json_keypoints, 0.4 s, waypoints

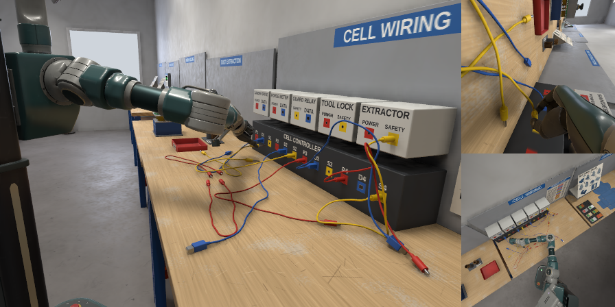R 618 -424 66, 57 -55 -62, 70 71 2, 1, tips 16 36 124, 16 60 125, 7 45 62, -10 43 56, -22 42 51. Base. Camera -483 -870 339, 86 43 -25, 45 -89 1
{"arm": {"points": [549.6, -358.7, 140.2, 610.1, -431.6, 65.9, 625.1, -416.5, 66.2], "thumb": [16.0, 36.1, 123.5], "index": [16.1, 59.5, 125.0], "middle": [6.6, 45.2, 62.5], "ring": [-10.4, 43.2, 55.8], "little": [-21.8, 42.1, 50.8]}, "base": [0.0, 0.0, 0.000]}

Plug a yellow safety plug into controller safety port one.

{"arm": {"points": [549.0, -358.1, 141.0, 610.3, -430.9, 67.1, 624.4, -416.6, 67.5], "thumb": [17.3, 48.0, 119.5], "index": [17.9, 47.4, 120.9], "middle": [6.4, 45.4, 62.3], "ring": [-10.2, 42.9, 55.8], "little": [-21.3, 42.1, 51.1]}, "base": [-0.5, -0.6, 0.000]}
